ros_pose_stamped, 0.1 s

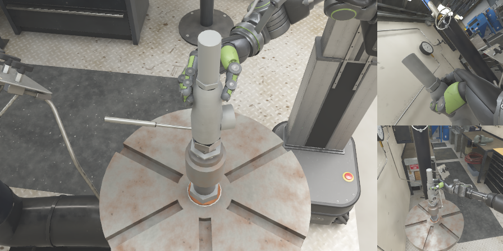R 518 -448 388, 99 8 -10, 8 -100 0, 44, tips 16 23 113, 25 87 113, 7 81 114, -11 83 112, -28 82 97. Camera 911 -417 868, -56 -9 -83, -14 99 -2
pose: {position: {x: 0.5175, y: -0.4484, z: 0.3875}, orientation: {x: -0.742, y: -0.031, z: -0.669, w: 0.029}}
gripper: {position: 0.0442}
thumb: {thumb_x: 0.0162, thumb_y: 0.0234, thumb_z: 0.1131}
index: {index_x: 0.0246, index_y: 0.0866, index_z: 0.1131}
middle: {middle_x: 0.0066, middle_y: 0.0810, middle_z: 0.1144}
ring: {ring_x: -0.0112, ring_y: 0.0835, ring_z: 0.1116}
little: {little_x: -0.0279, little_y: 0.0823, little_z: 0.0971}

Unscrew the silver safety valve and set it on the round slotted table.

pose: {position: {x: 0.5171, y: -0.4489, z: 0.3876}, orientation: {x: -0.741, y: -0.047, z: -0.668, w: 0.044}}
gripper: {position: 0.0284}
thumb: {thumb_x: 0.0172, thumb_y: 0.0391, thumb_z: 0.1091}
index: {index_x: 0.0246, index_y: 0.0823, index_z: 0.1136}
middle: {middle_x: 0.0066, middle_y: 0.0719, middle_z: 0.1135}
ring: {ring_x: -0.0112, ring_y: 0.0814, ring_z: 0.1116}
little: {little_x: -0.0279, little_y: 0.0852, little_z: 0.0962}
